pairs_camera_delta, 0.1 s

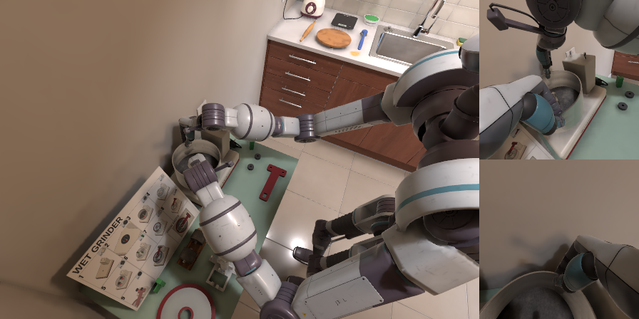R -232 -76 1064, -26 67 70, -55 -69 46, 0, tips 22 50 153, 25 67 155, 9 56 79. L -127 63 978, 17 46 87, 57 68 -46, 0, tips 22 -48 153, 25 -65 155, 9 -56 79. Base. Camera 1030, 4 -59 -81

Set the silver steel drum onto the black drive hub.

R: position x=+0 y=+1 z=-1 rotation rx=+0.0 ry=-0.1 rz=-0.2 thumb thumb_x=+0 thumb_y=-1 thumb_z=+0 index index_x=+0 index_y=+0 index_z=-1 middle middle_x=+0 middle_y=+0 middle_z=+0 | L: position x=+0 y=+1 z=-1 grip=+1 thumb thumb_x=+0 thumb_y=+1 thumb_z=+0 index index_x=+0 index_y=+0 index_z=+0 middle middle_x=+0 middle_y=+0 middle_z=+0 | base forward=+0 left=+0 turn_left=+0.0
